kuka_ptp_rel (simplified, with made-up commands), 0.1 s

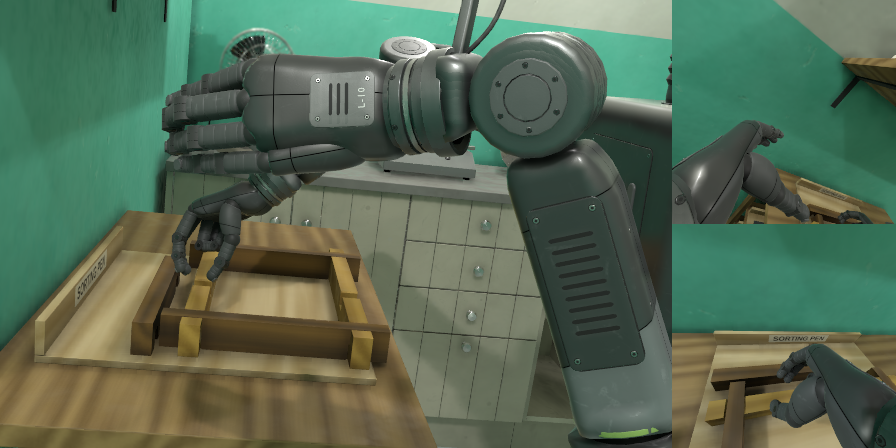R joints 112 42 -124 107 -129 52 -58, 566 -171 95, 20 35 -91, 87 -49 0, 32, tips 15 23 124, 23 70 125, 7 70 125, -9 40 66, -21 39 60. L joints 41 39 11 116 -111 79 -109, 499 262 350, 34 -88 -33, -94 -34 -5, 96, tips 15 12 123, 21 -106 124, 4 -106 125, -13 -107 122, -28 -104 102. Torso joints 292. Base. Camera 489 832 406, -10 -97 -22, -99 8 11

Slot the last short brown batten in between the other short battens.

R: PTP_REL {A1 -0.07, A2 0.58, A3 -0.53, A4 -2.66, A5 3.22, A6 -4.71, A7 -6.83}
R: GRIP(32.7)
L: PTP_REL {A1 -0.05, A2 -0.01, A3 0.01, A4 0.01, A5 -0.01, A6 -0.02, A7 -0.02}
